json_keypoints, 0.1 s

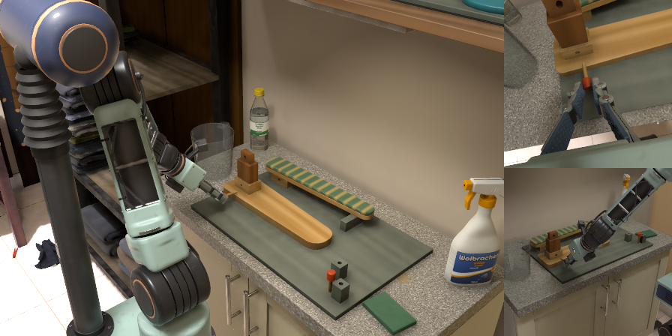R 387 355 57, 66 -1 -75, 1 -100 2, 17. Base. Camera -314 -647 865, 54 66 -51, 77 -64 -1
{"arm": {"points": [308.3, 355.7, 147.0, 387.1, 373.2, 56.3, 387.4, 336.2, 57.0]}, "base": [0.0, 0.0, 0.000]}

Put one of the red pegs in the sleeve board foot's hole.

{"arm": {"points": [311.2, 358.7, 141.2, 396.5, 368.3, 56.7, 396.3, 348.3, 56.6]}}
